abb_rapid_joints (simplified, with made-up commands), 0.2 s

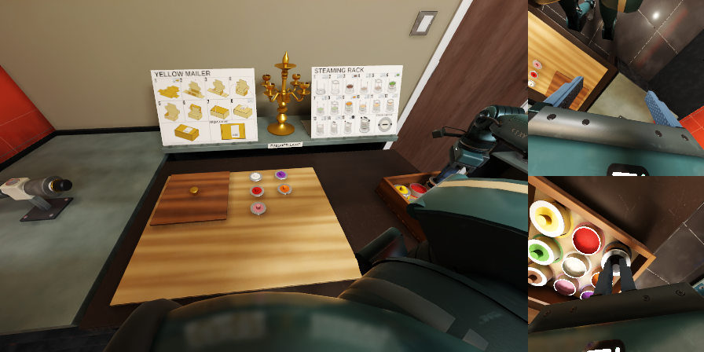R joints 94 103 -100 54 -87 85 -74, 179 -775 84, 1 1 -100, 40 -91 0, 14. L joints 4 136 39 113 151 -100 45, 263 235 419, 0 0 -100, 0 100 0, 110. Torso joints 329. Base. Head -30 42. Camera 102 -42 484, 64 -37 -67, -50 -87 0
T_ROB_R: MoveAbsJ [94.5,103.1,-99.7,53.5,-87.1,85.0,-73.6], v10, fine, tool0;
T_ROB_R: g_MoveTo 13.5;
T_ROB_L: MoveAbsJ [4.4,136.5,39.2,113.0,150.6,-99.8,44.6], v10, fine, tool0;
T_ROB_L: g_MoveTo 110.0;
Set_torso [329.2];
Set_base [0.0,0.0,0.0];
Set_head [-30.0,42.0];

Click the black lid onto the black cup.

T_ROB_R: MoveAbsJ [94.3,103.0,-100.5,53.6,-86.5,84.2,-73.4], v30, fine, tool0;
T_ROB_R: g_MoveTo 0.0;
Set_head [-29.8,41.9];
